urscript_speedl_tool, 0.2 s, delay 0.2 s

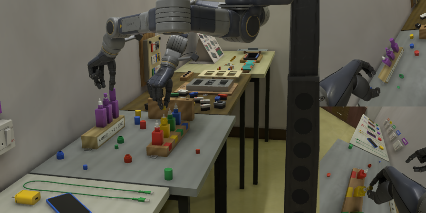R -5 425 1597, 0 100 0, -64 0 -77, 4, tips 15 32 124, 16 57 126, 6 44 67, -10 41 59, -22 41 54. L -201 335 1554, 0 100 1, 69 0 -72, 39, tips 15 -20 125, 24 -74 125, 6 -74 125, -10 -40 66, -22 -39 60. Base. Camera 576, -1 26 97, 100 4 0

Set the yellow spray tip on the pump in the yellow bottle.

speedl(in_tool([0.002, 0.011, 0.025, 0.00, 0.00, 0.09]), a=5) # right
rq_move(255) # right
set_thumb([0.000, 0.000, 0.000]) # right
set_index([0.000, 0.000, 0.000]) # right
set_middle([0.000, 0.000, 0.000]) # right
set_ring([0.000, 0.000, 0.000]) # right
set_little([0.000, 0.000, 0.000]) # right
speedl(in_tool([0.000, 0.000, 0.000, 0.00, 0.00, 0.00]), a=5) # left
rq_move(153) # left
set_thumb([0.000, 0.000, 0.000]) # left
set_index([0.000, 0.000, 0.000]) # left
set_middle([0.000, 0.000, 0.000]) # left
set_ring([0.000, 0.000, 0.000]) # left
set_little([0.000, 0.000, 0.000]) # left
set_base([0.000, 0.000, 0.00])
